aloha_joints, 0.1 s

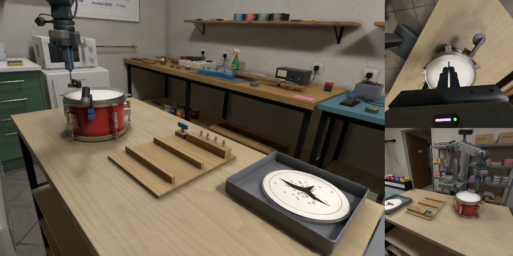R joints -28 39 40 79 -26 71 114, 416 459 244, 1 0 -100, 69 72 0, 5. Torso joints 572. Base. Camera 198 -491 381, 60 70 -37, 77 -63 6
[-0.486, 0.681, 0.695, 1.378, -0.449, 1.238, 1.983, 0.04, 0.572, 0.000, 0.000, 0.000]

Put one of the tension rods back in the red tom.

[-0.562, 0.717, 0.678, 1.366, -0.461, 1.212, 2.042, 0.00, 0.572, 0.000, 0.000, 0.000]
